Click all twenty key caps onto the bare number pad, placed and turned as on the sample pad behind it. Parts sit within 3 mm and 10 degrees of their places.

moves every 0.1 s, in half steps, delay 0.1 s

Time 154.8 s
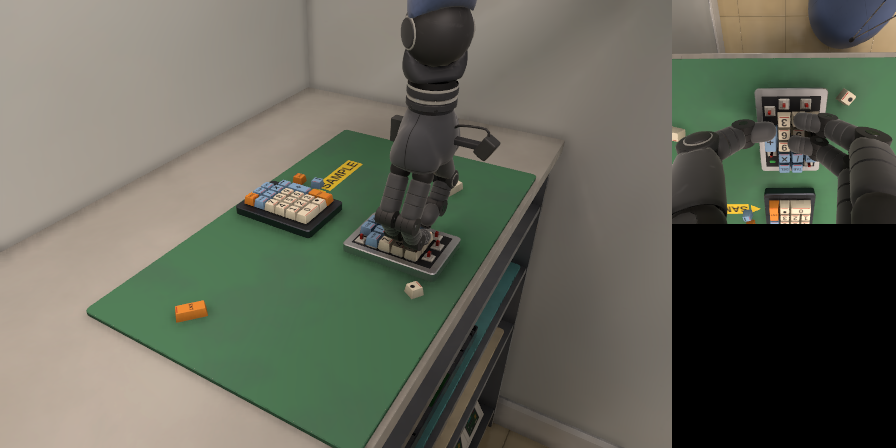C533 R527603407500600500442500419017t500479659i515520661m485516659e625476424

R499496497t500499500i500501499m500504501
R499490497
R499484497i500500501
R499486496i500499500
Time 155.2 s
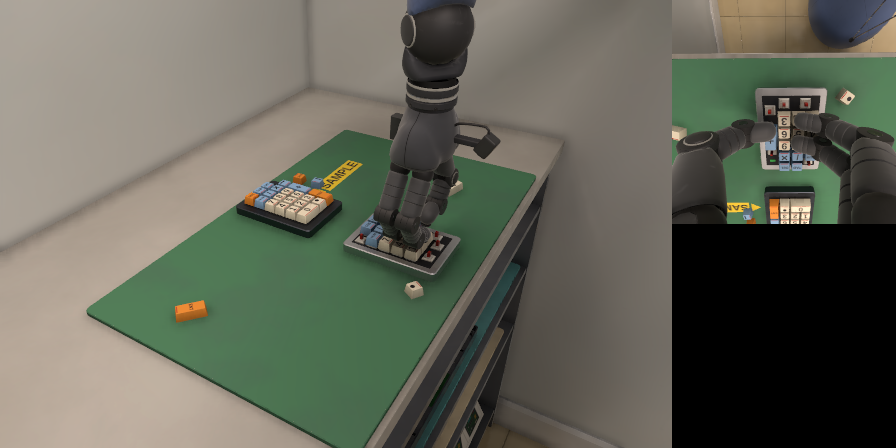C533 R526601407500600500442500419020t500479659i515521660m485520660e625476424

Ri500499500
hold
hold
R496500482494500504500
R492502468489500509500
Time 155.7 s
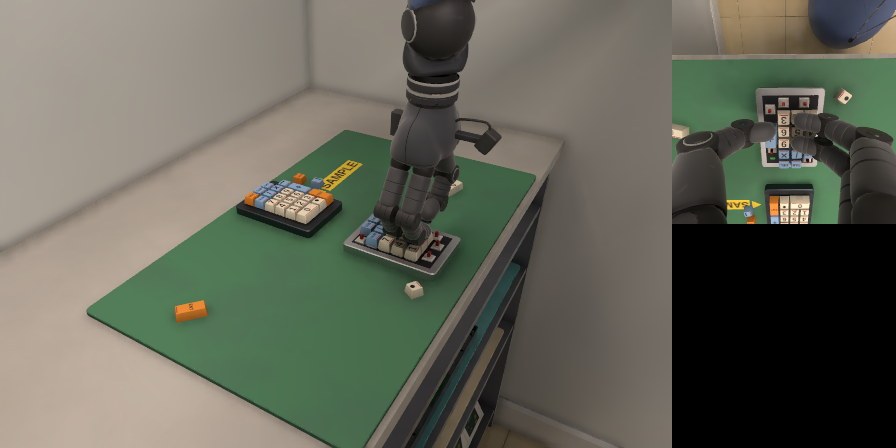C533 R526600407500600500442500419020t500478659i515520660m485521660e625475424

R495508475492500506500
R499512489
R497514495
R499516497e501510503
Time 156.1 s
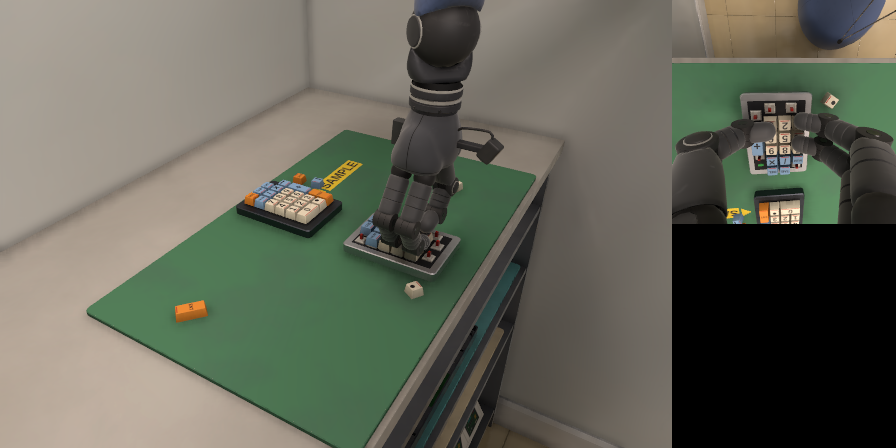C533 R525602402496600495442494419020t500479658i515520660m485521660e628478424

R499514496e499508502
hold
Rt500499503
hold
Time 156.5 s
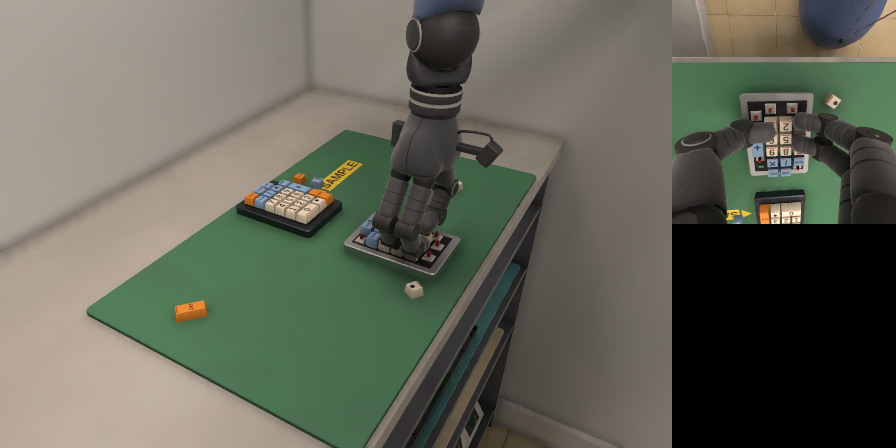C533 R525603403496600495442494419019t500479656i515520660m485520660e627478424

R499508496t500499504i500501501
R499492496503500499500
R494476492506498496500t500498505
R470472484506490496500
R441480474506478496500t500500499e423480496
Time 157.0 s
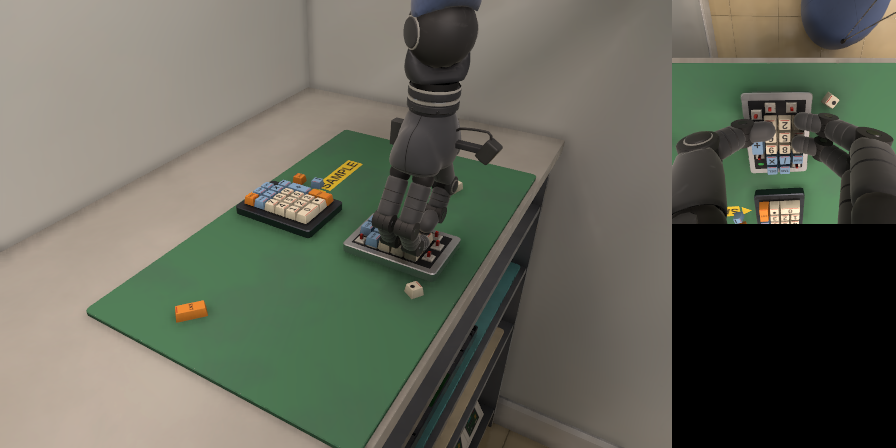C533 R524600402498600498443497418021t500477661i515521660m485521660e622475424

R416492466505468497500e399486492
R400496459503464499500t500501498e392494490
R396496457500462500500e391496485
R396496457500460500500e394498482
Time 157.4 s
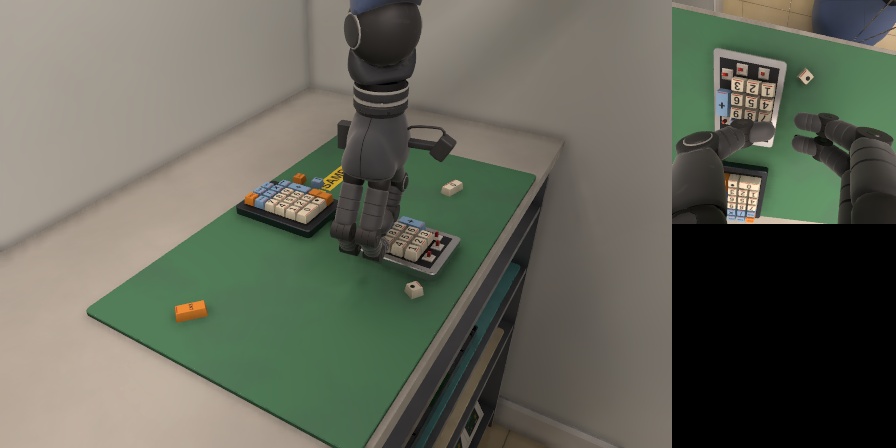C533 R508599395500600500461500408021t500478659i515521660m485521660e604472422

R396498457500460500500e396500478
R396498457499460502500e399500473
R396498457501460503500e399498467
R398498458501460503500e402500464
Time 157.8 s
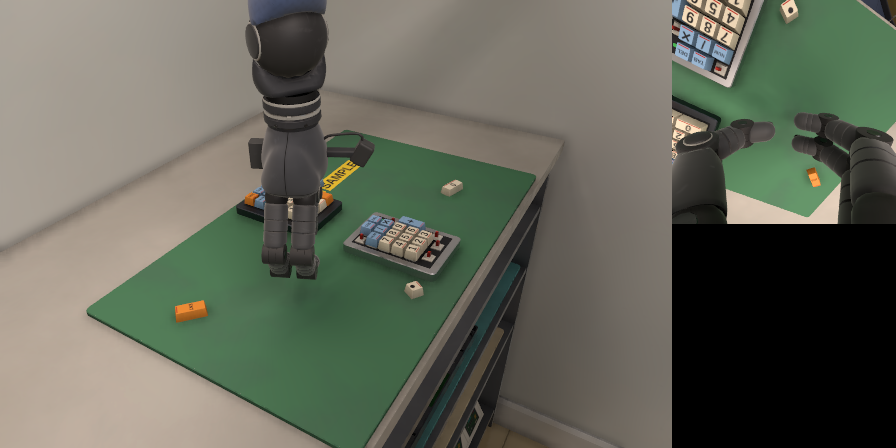C533 R485599387501600500491500400021t500478659i515521661m485521660e580471416

R396496457499460502500e404502460
R400498459499462502500e407504457
R422508468501470503500
R448514479501480503500
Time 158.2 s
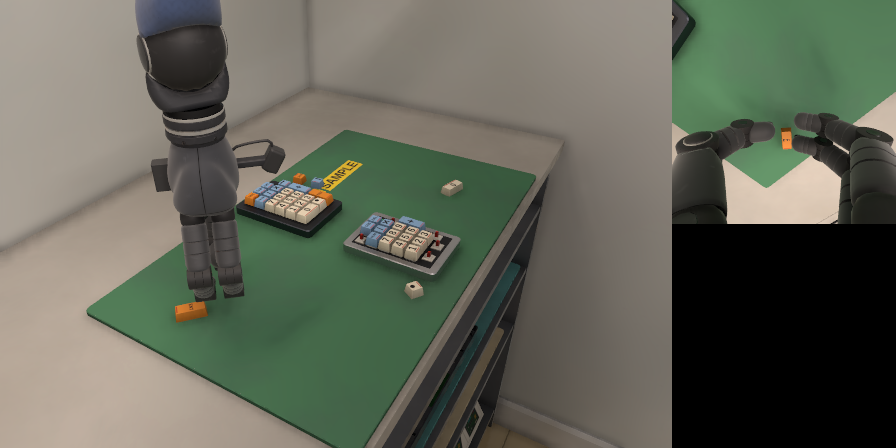C533 R462599378501600499522499402021t500478659i515521661m485521660e557470406

R475510487
hold
R501498498
hold
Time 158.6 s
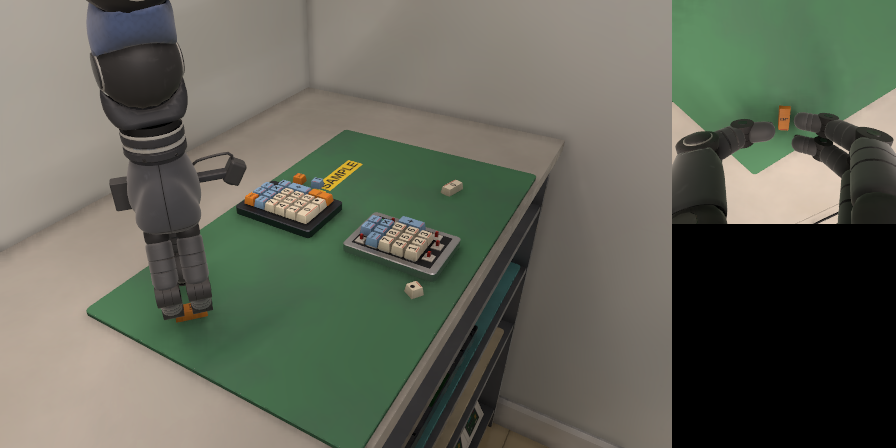C533 R455601375500600500531500405021t500478659i515521661m485521660e551472403

R501502498i500499500
R501516498t500502499i500498499m500498499
R501530498500498500500m500498500
R501530498t500502499m500498499
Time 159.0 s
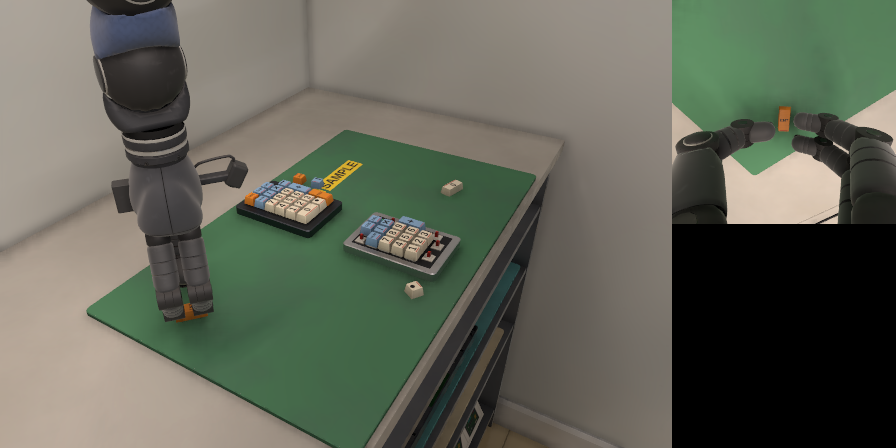C533 R455603375500600500531500405020t500478659i515520660m485520660e551473404

R501518498t500503498i500497499m500498499
R499506496t500500499i500499500m500499500
R499500496t500501500i500498500m500498500
Rt500499502i500501501m500500501
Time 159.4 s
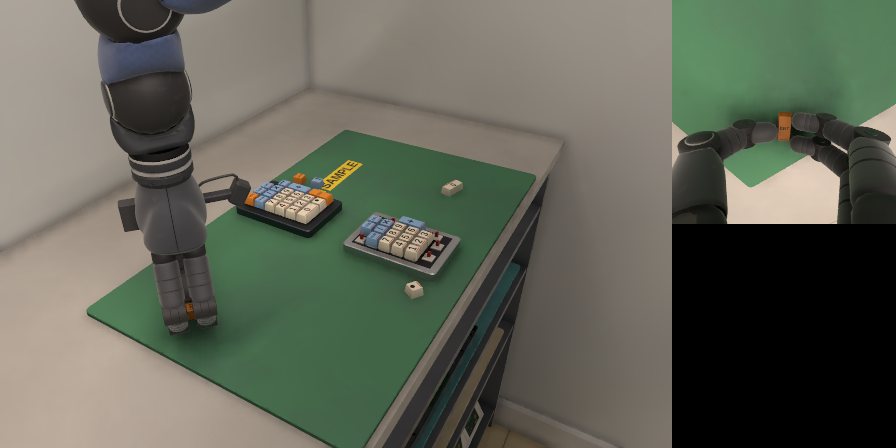C533 R455608375500600500531500405015t500481657i515518659m485518659e550476404

Rt500503501i500497500m500497500
Rt500504501i500495501m500496501
Rt500505500i500495500m500495500
Rt500504500i500495500m500495500
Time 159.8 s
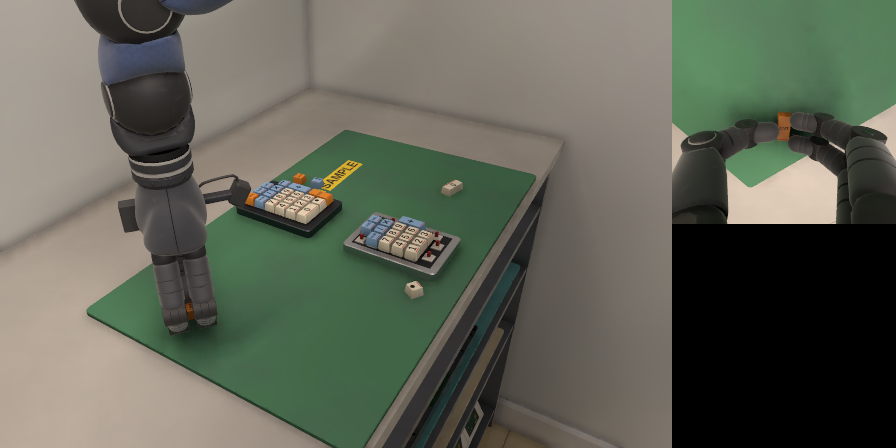C533 R455608375500600500531500405009t500483659i515515660m485515660e550477404

Rt500500499i500499499m500499499
Rt500501498i500498498m500498498
Rt500503497i500496498m500497498
Rt500505497i500496498m500497498
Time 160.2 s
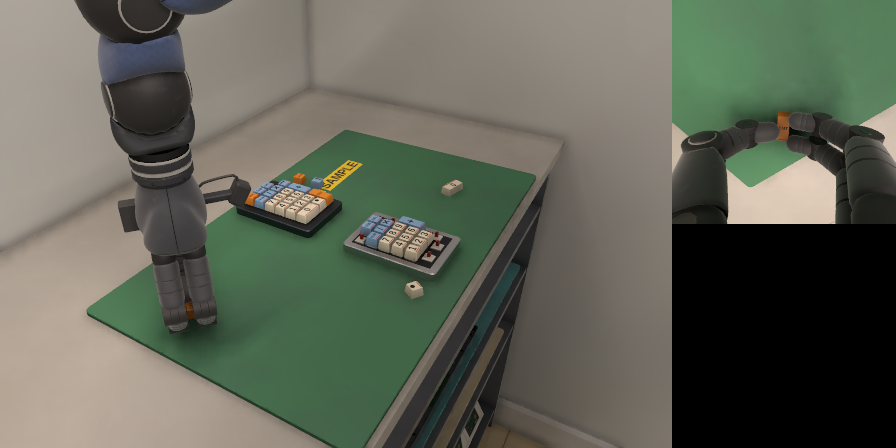C533 R455608375500600500531500405009t500483659i515514660m485514660e550476404

R499496497
R499488497m500496498
R499476497
R501454498
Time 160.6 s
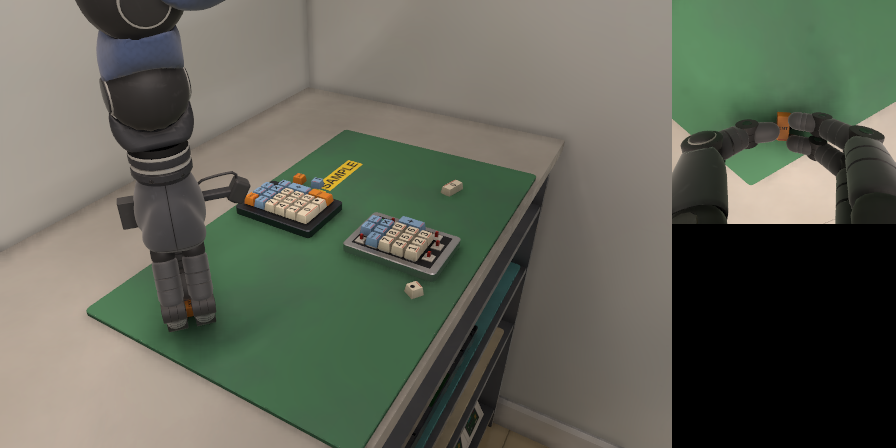C533 R455606375500600500531500405009t500483659i515514660m485514660e550476404

R501440498e504460493
R501458498e500472494
hold
hold
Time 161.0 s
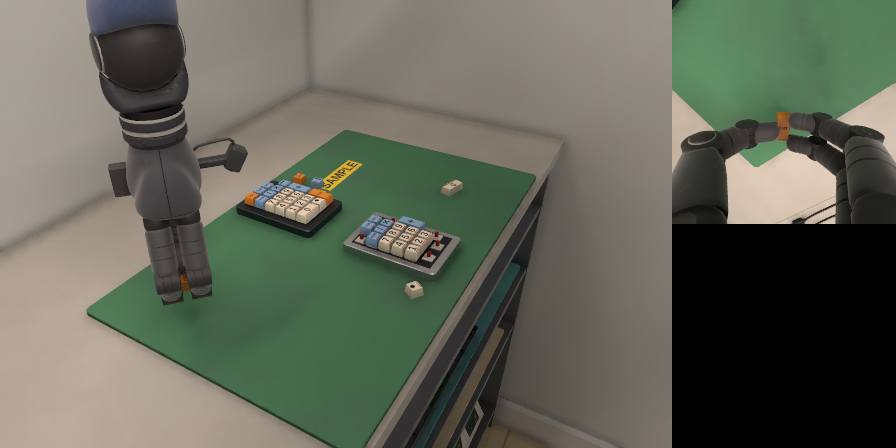C533 R455597375500600500531500405009t500483659i515514660m485514660e552469403

R498498499
hold
hold
R528498509500476500500
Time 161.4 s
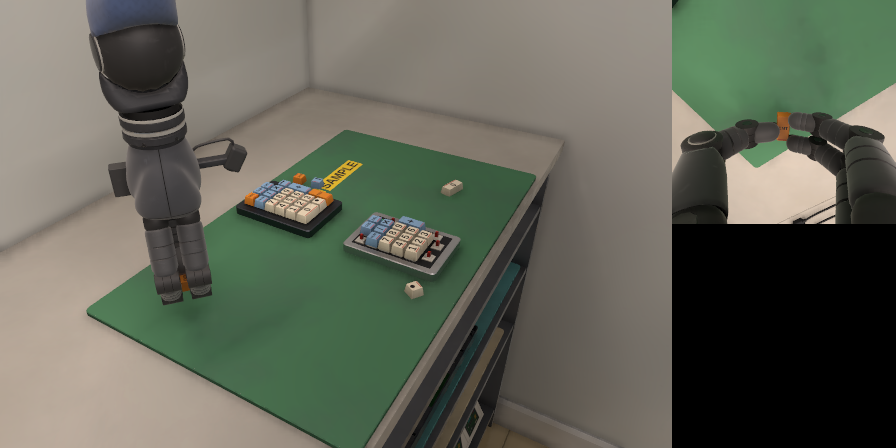C533 R455597375500600500531500405009t500483659i515514660m485514660e552469403

R561498524500448500500
R589498536500428500500
R602498542500414500500e580458524
R606498543500410500500e584454521
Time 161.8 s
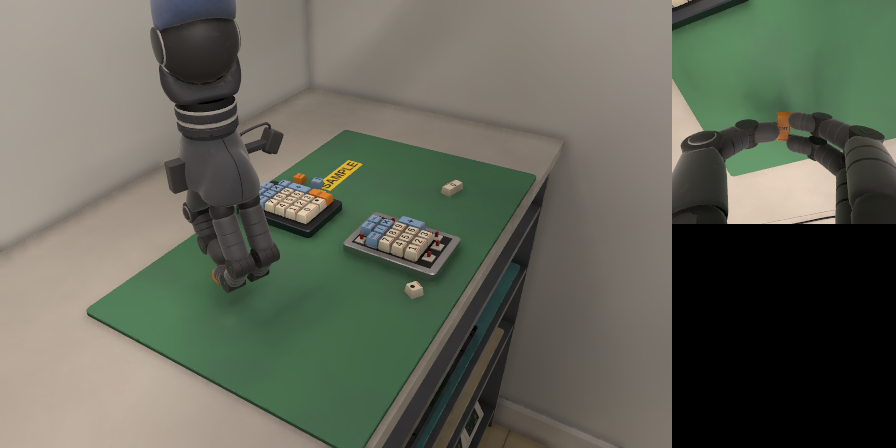C533 R470598381500600500568500427009t500483659i515514660m485514660e562464407

R604496543500412500500e586460520
R602496542501414498500e585464517
R600498541501414498500e582468512
R599498539500416500500e582466508
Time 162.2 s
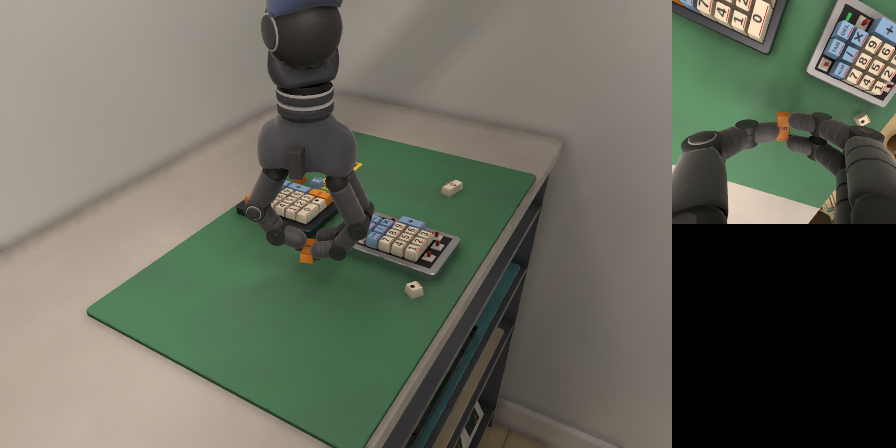C533 R496597393499600500600501495009t500483659i515514660m485514660e586452412

R599498539500418500500
R594496540501418498500
R594498540501420498500
R589500538501424498500e583500511
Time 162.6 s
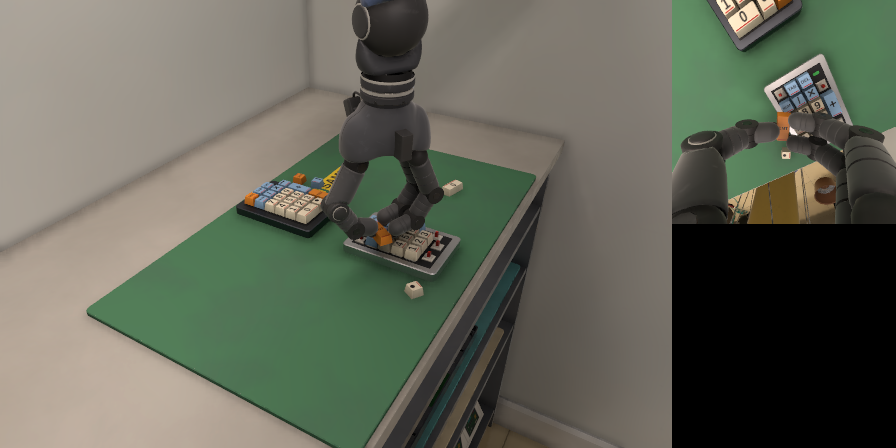C533 R515597401499600500587500549009t500483659i515514660m485514660e600447413

R580506533499430497500e595540525
R563508525499446497500e588556527
R539506515500468500500e556542516
R517502506501484498500e527522509
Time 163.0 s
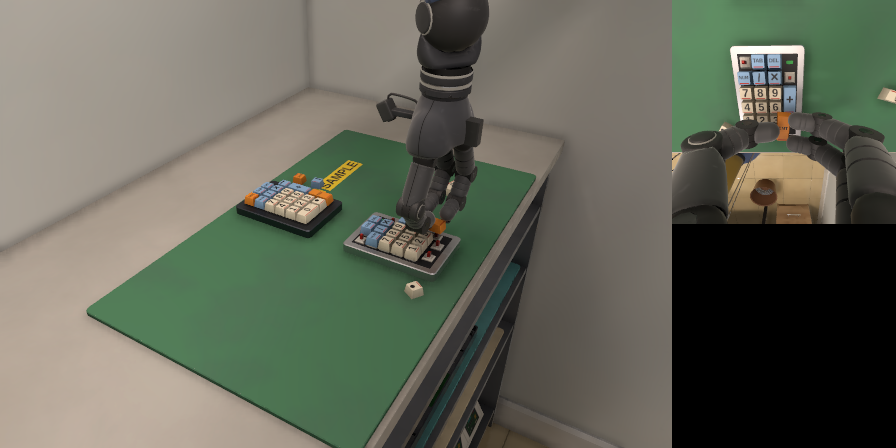C533 R532599408500600499556501583009t500483659i515514660m485514660e620452417

R503498499501494498500
hold
hold
hold
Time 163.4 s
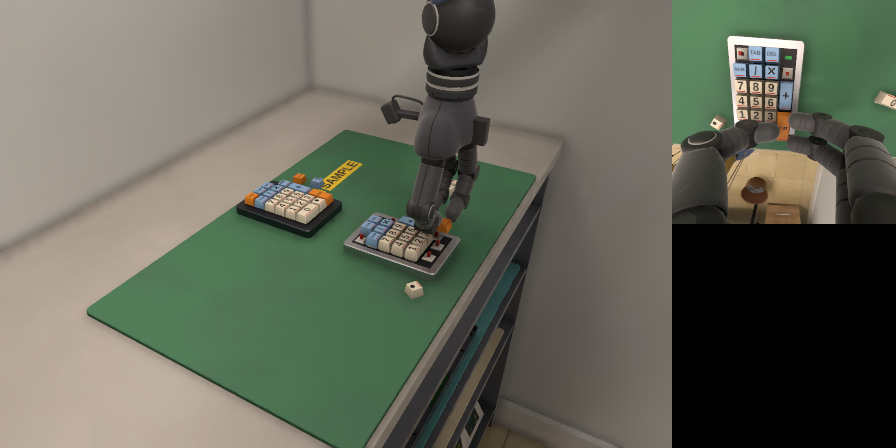C533 R533599409500600499552500585009t500483659i515514660m485514660e623454418

hold
R501502498e506516506
R501508498e511528510
R501510498e511534512
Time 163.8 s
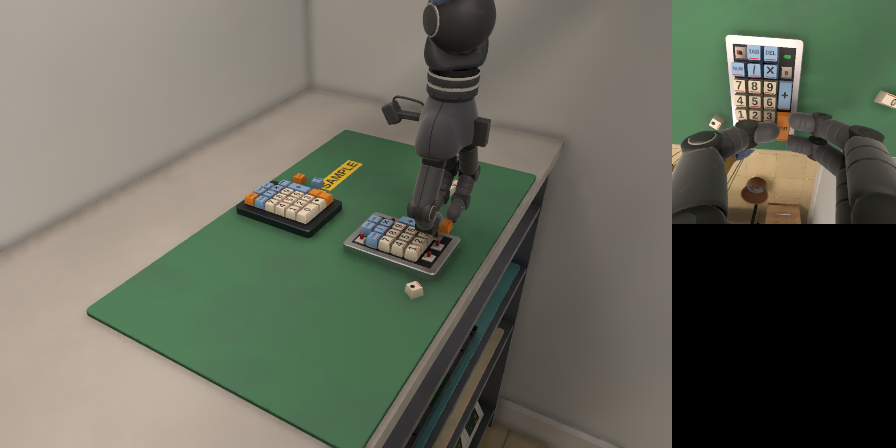C533 R533601409500600499552501585009t500483659i515514660m485514660e625457419

R501508498502498501500e510532509
R499506497e506522506
Rt500504498i500497499m500497499
R499498497t500501500i500499500m500499500
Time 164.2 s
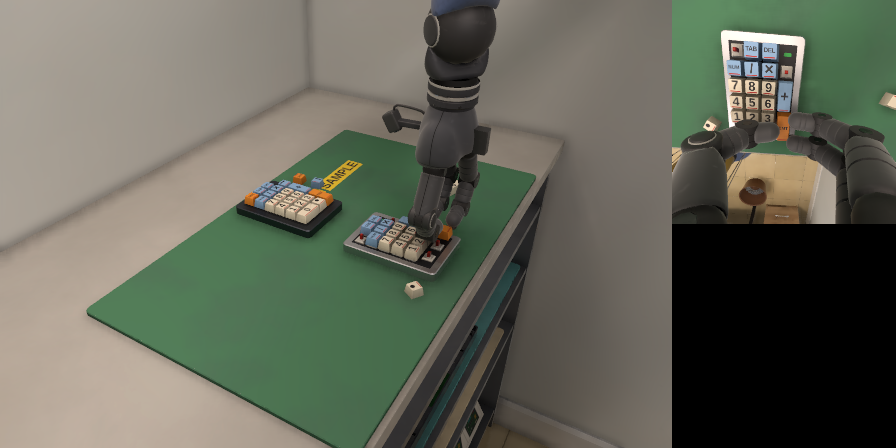C533 R533603409500600500551500586009t500483659i515514660m485514660e626461420

Rt500499500i500501500m500501500
Rt500497500i500502500m500502500
Rt500496500i500504500m500504500
Rt500498500i500504500
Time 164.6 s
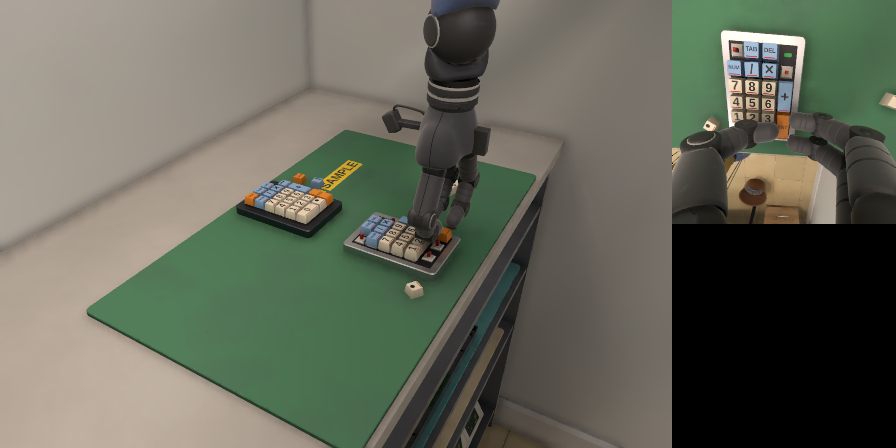C533 R533603409500600500551500586011t500481659i515515660m485515660e626461420

hold
hold
R499496497t500498500i500503500m500503500
R499490497i500502500
R499484497
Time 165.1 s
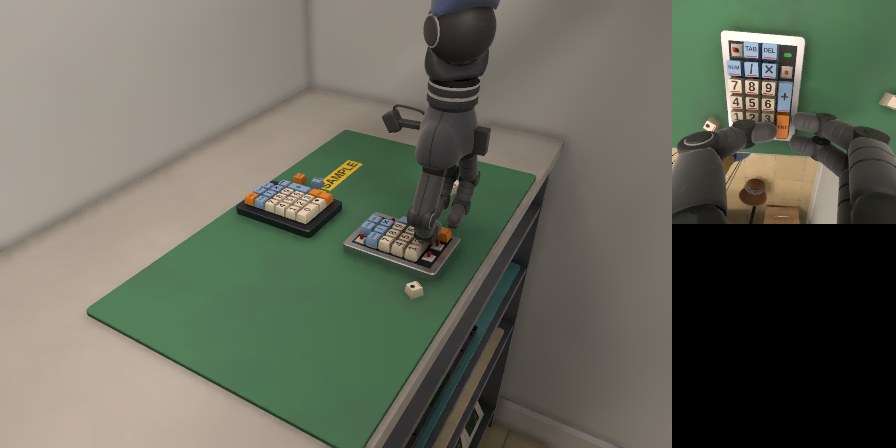C533 R533603409500600500551500586017t500480659i515519660m485518660e626461420

R499486497
hold
hold
hold
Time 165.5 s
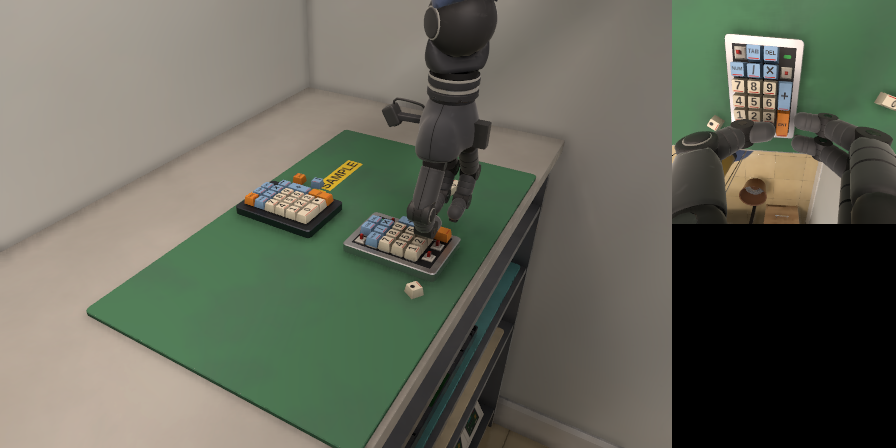C533 R533601409500600500551500586020t500478659i515520660m485521660e626460420

R510500509506500496500
R517502520513500492500e494510504
R508506513e501526509
R502512501e503534509
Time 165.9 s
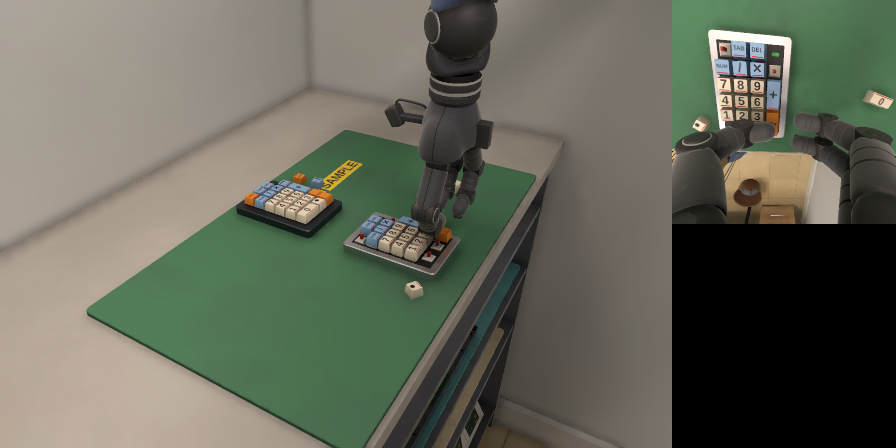C533 R535602412503600505551494586020t500478659i515520660m485521660e625462420

R501516498e499528508
R501516498e498520506
Re497514503
Rt500499503
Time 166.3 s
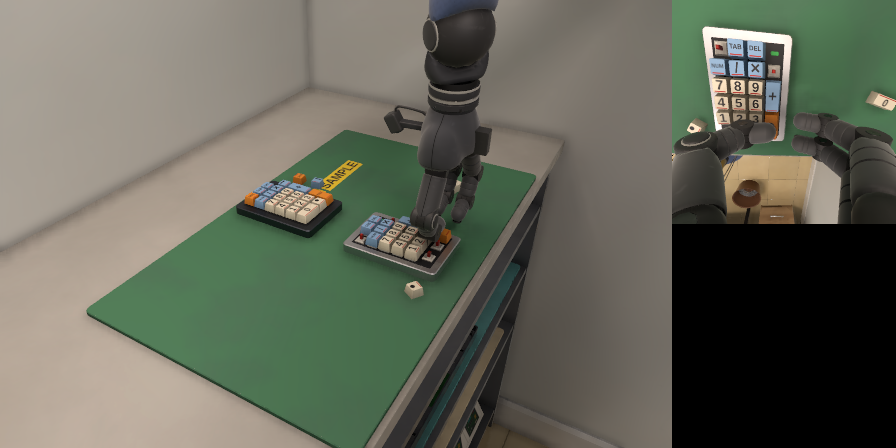C533 R535603412503600505551494586019t500479656i515520660m485521660e626465421

R502510501
Rt500498505
R502506501
R504490501498502499500
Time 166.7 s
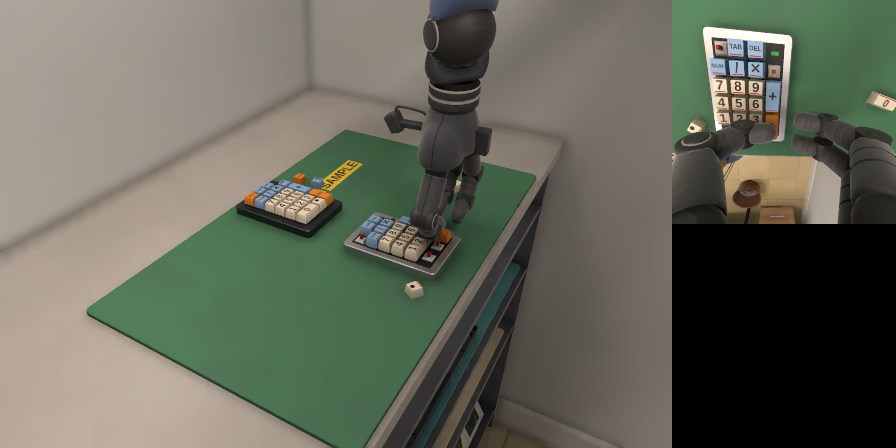C533 R535603412503600505551494586019t500479656i515520660m485521660e626465421

R504476506495502503500t500492505i500505500m500505500
R511474525494506504500t500489502i500508500m500507500
R518480548494512504500t500493499
R525490571497518501500t500498498m500504500
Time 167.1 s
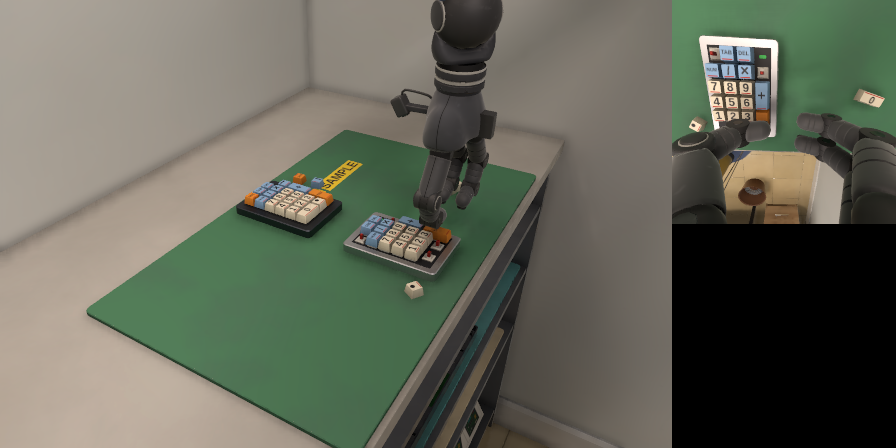C533 R537599417501600501555499584033t500470661i515525660m485525660e632464421

R530496588500522500500t500501498
R531498592500522500500e530510499
R530500588500522500500e519510500
R523506571502518501500
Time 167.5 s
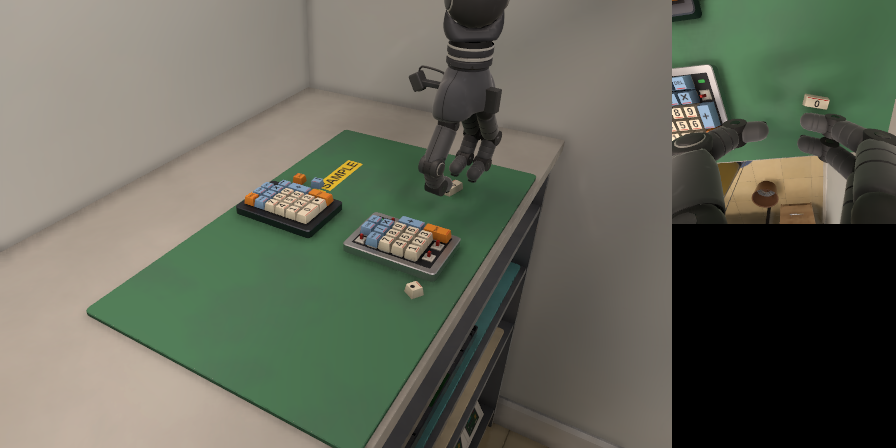C533 R544599437500600499567501574036t500470659i515528660m485528660e640466420

R517512545503512499500
R508508521503506499500
hold
R499498497
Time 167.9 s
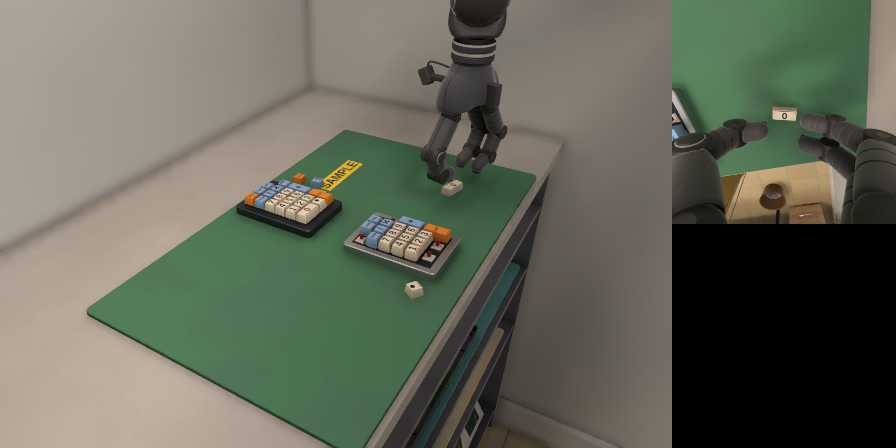C533 R547601446500600499573501568036t500470659i515528660m485528660e641468421

hold
R499500497
R499516497
R501532498
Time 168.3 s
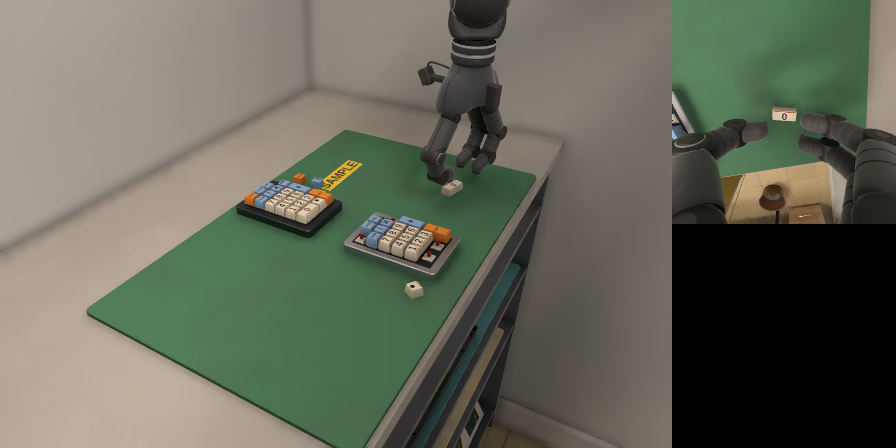C533 R546602446500600500573500568036t500470659i515528660m485528660e641468421

R501528498
R499516497
R499504496
hold
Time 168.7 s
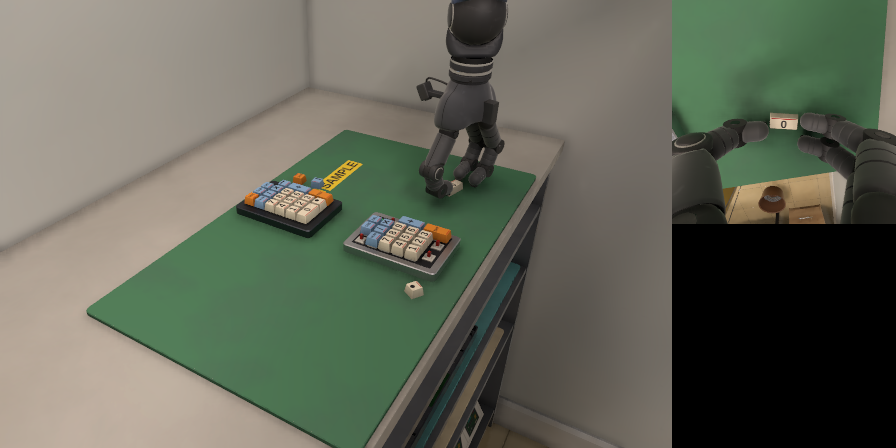C533 R547608446500600500573500568036t500470659i515528660m485528660e640472422

hold
R499498497t500505500i500495500m500495500
Rt500512500i500488500m500488500
Rt500502499i500498499m500498499
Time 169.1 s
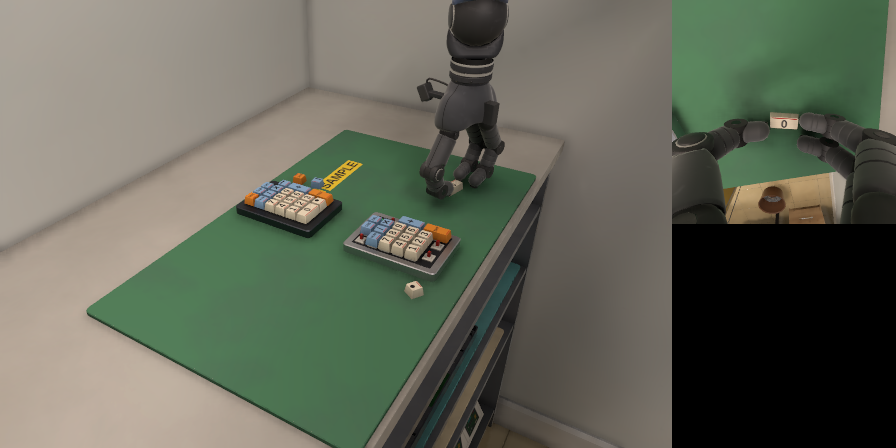C533 R547608446500600500573500568031t500473659i515526661m485526660e640472422

Rt500502498i500499498m500499498
Rt500502497i500498497
R499488497t500504498i500496498m500498499
R499474497t500504499i500495499
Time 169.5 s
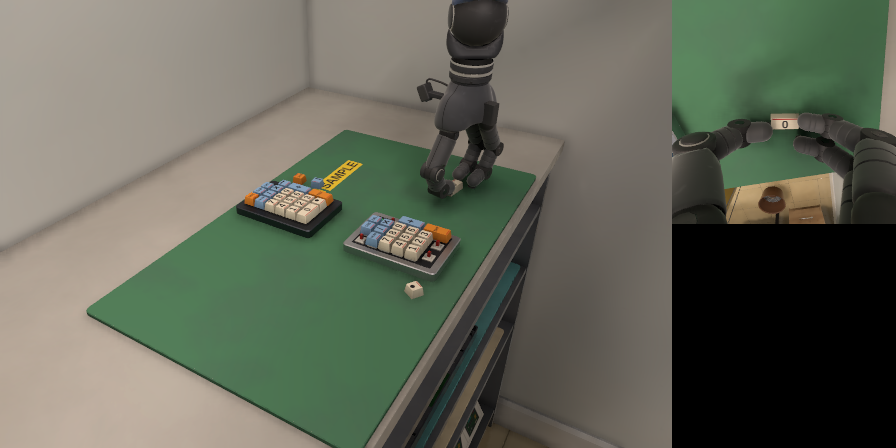C533 R547608446500600500573500568026t500475658i515525660m485523659e640472422

R499452497
R501438498t500504498e505468491
R501456498t500504498i500494498m500499500
R499484496
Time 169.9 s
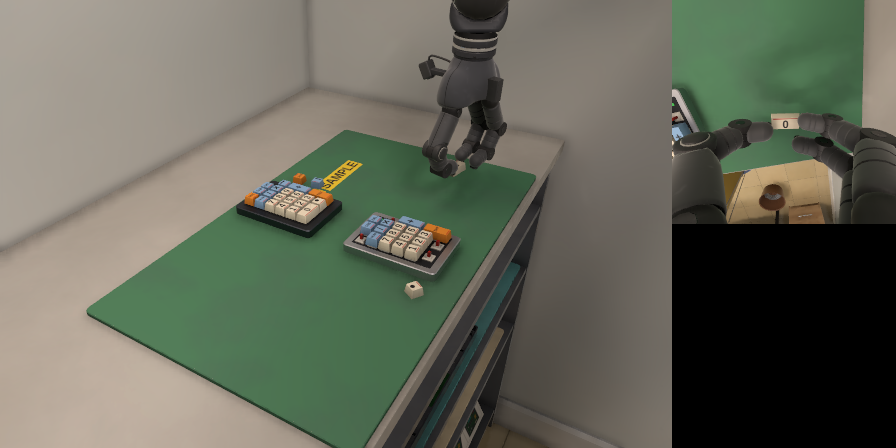C533 R547597446500600500573500568025t500476658i515525661m485521658e642466420

R499498497m500499500
hold
hold
hold
